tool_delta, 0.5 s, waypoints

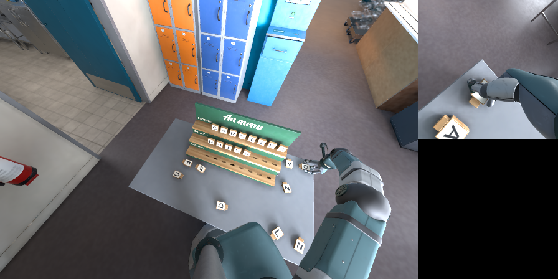R 580 819 304, -58 80 16, 77 60 -22, 0, tips 68 49 108, 20 42 64, 5 41 112. Base. Head 70 58. Camera 828, 0 84 54, 100 0 0

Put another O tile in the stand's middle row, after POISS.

R501503503500500500501t500500500i500500500m500501500 B500500500 E500500
